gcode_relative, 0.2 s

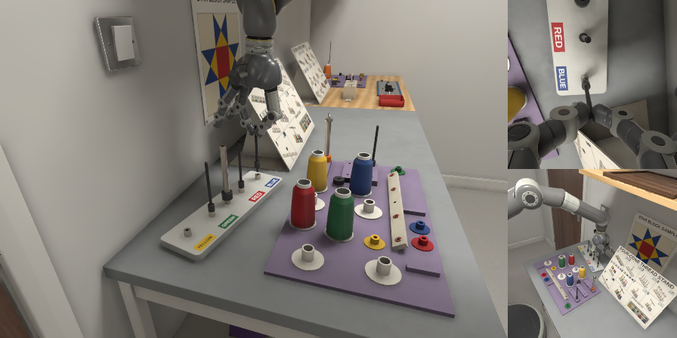R 772 -176 162, 10 -2 -100, 96 -26 10, 0, tips 0 -14 175, 30 95 176, 0 9 177, -30 105 172. Base. Camera 511 503 404, 33 -83 -44, -94 -35 -4

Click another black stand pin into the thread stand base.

G91 G1 X0.3 Y0.5 Z-5.8
